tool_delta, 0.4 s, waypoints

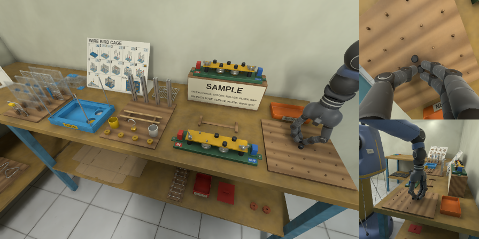R 512 515 452, -1 100 0, -64 -1 77, 6, tips 0 -15 176, 15 14 178, -15 13 178. Camera 544, 0 67 74, 100 1 0

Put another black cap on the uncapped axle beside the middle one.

R529521432500500500494t500504499i500496499m500497499
